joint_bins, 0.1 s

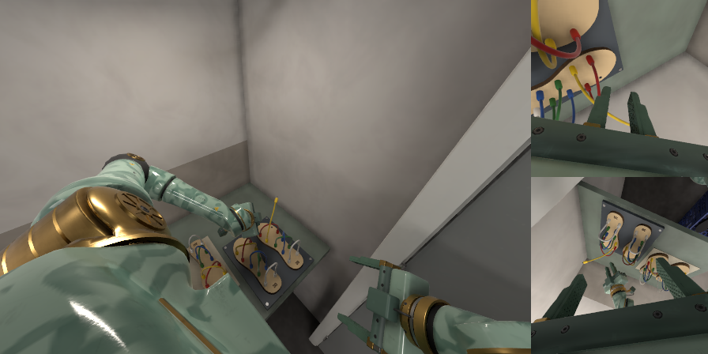R joints 75 32 -90 134 71 -68 7, 310 37 306, 18 63 -76, -83 -32 -46, 100. L joints 26 75 -70 124 26 -75 62, 366 400 138, 58 27 -77, 40 73 56, 26. Torso joints 462. Base. Head 46 39. Camera 90 62 707, 54 56 -63, 72 -70 0

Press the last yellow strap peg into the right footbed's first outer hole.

128 128 128 128 128 128 128 232 127 128 123 127 106 123 112 60 128 128 128 128 128 128
